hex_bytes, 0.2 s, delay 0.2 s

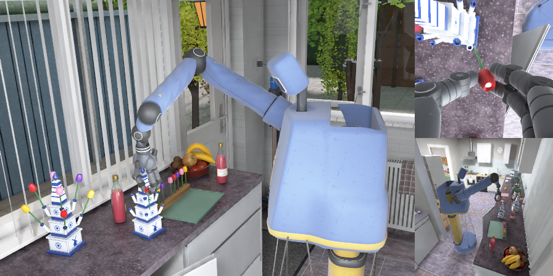R -290 728 1680, -1 99 13, 83 8 -55, 15, tips 0 -19 176, 15 17 178, -15 19 178. Base. Camera 1950, -1 29 96, 100 5 0

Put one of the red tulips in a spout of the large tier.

7F87EE82B80C7FF800FFE800800800800800800800800800800800800
